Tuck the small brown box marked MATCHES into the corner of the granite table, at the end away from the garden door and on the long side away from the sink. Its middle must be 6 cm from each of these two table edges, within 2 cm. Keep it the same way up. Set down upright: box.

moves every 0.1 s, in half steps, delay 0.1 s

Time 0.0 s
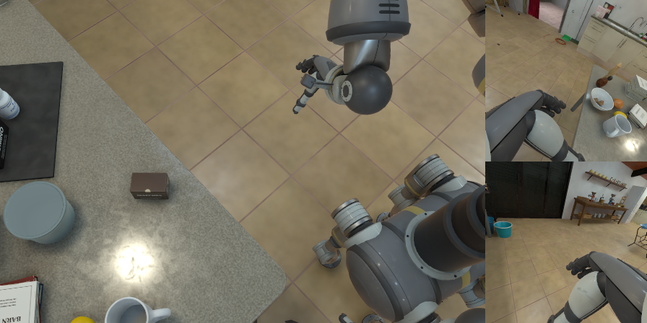C566 R531666365457590507516500599081t513490603i518589604m503590605r489590602l476588586e552586403 L538669248426553541522461589081t513510603i518411604m503411605r489410602l476412586e633681218

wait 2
R497504503496506500500
R495510509491514500500e508506514
R491516515485524500500e513508520
R488520516480532500500e518510525
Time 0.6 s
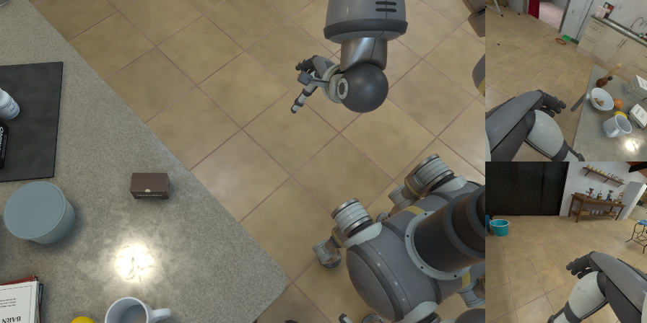C566 R531667366457590506521503598081t513490603i518589604m503590605r489590602l476588586e553587404 L539669248426553541522461589081t513510603i518411604m503411605r489410602l476412586e633681218

R485526520473540499500e523520533
R480534520467548499500e528532542
R476540519461556500500e531536545
R472548515454562501500e529546540
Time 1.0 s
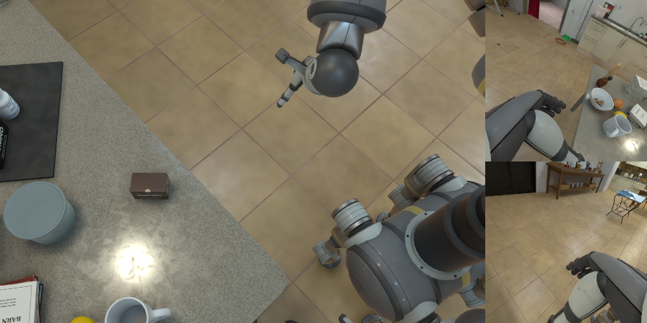C566 R526674371459591499554525581081t513490603i518589604m503590605r489590602l476588586e560594414 L538669248426553541522461589081t513510603i518411604m503411605r489410602l476412586e633681218

R466554506451566502500e528552538
R461558500448570501500e527562536
R455562492445572500500e521576528
R446564482445574500500e513578519
